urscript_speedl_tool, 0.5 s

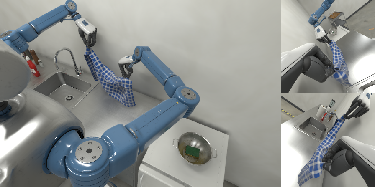R -86 769 928, -1 100 3, -81 -3 59, 0, tips 21 47 175, 35 66 177, 11 68 177, -14 61 79, -31 60 72. L -376 636 1117, 0 100 0, -90 0 44, 0, tips 23 -50 175, 34 -66 177, 8 -63 174, -14 -61 79, -31 -60 72. Camera 1149, 2 72 69, 100 -3 0

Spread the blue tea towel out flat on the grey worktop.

speedl(in_tool([-0.028, -0.141, -0.174, 0.00, 0.01, -0.23]), a=5) # right
rq_move(255) # right
set_thumb([0.000, 0.000, 0.000]) # right
set_index([0.000, 0.000, 0.000]) # right
set_middle([0.000, 0.000, 0.000]) # right
set_ring([0.000, 0.000, 0.000]) # right
set_little([0.000, 0.000, 0.000]) # right
speedl(in_tool([-0.005, -0.049, -0.037, 0.00, 0.00, 0.00]), a=5) # left
rq_move(255) # left
set_thumb([0.000, 0.000, 0.000]) # left
set_index([0.000, 0.000, 0.000]) # left
set_middle([0.000, 0.000, 0.000]) # left
set_ring([0.000, 0.000, 0.000]) # left
set_little([0.000, 0.000, 0.000]) # left
